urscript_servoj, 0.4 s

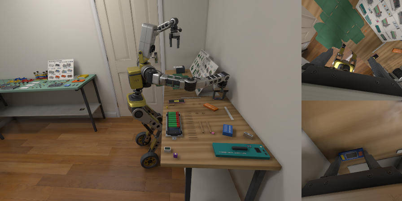R joints 80 44 -76 53 -87 85 118, 580 -345 15, 9 24 -97, -93 35 1, 69. L joints 157 14 -119 70 -28 108 -119, 358 80 408, 0 0 -100, 21 -98 0, 110. Torso joints 311. Base. Camera -197 -1299 612, 17 87 -46, 97 -24 -9
servoj([1.4013, 0.7742, -1.3240, 0.9315, -1.5102, 1.4800, 2.0670]) # right
rq_move(96) # right
servoj([2.7368, 0.2388, -2.0733, 1.2172, -0.4950, 1.8890, -2.0784]) # left
rq_move(0) # left
set_torso([0.311])
set_base([0.000, 0.000, 0.0000])

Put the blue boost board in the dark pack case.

servoj([1.4607, 0.8153, -1.3120, 0.9912, -1.5020, 1.5510, 2.1017]) # right
rq_move(119) # right
set_base([0.000, 0.000, -0.0002])
